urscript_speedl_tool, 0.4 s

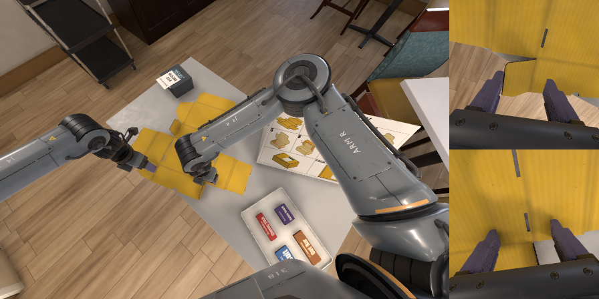R -80 692 146, 0 100 0, 94 0 -35, 78. L -316 652 182, 12 99 -4, 93 -13 -34, 62. Base. Head -20 69. Camera 1506, 0 93 36, 100 0 0

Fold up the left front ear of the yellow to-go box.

speedl(in_tool([0.000, 0.000, 0.000, 0.00, 0.00, 0.00]), a=5) # right
rq_move(39) # right
speedl(in_tool([0.001, 0.110, -0.030, -0.23, -0.01, 0.00]), a=5) # left
rq_move(92) # left
set_base([0.000, 0.000, 0.000])
set_head([0.00, 0.00])
